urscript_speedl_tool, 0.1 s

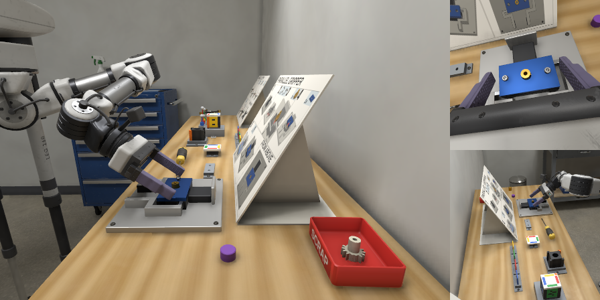R -111 210 501, 81 59 0, 1 -1 -100, 110. Base. Camera 1065, 0 28 96, 100 1 0

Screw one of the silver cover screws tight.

speedl(in_tool([0.052, 0.037, -0.036, 0.57, -0.80, -0.56]), a=5)
rq_move(0)
set_base([0.000, 0.000, 0.00])
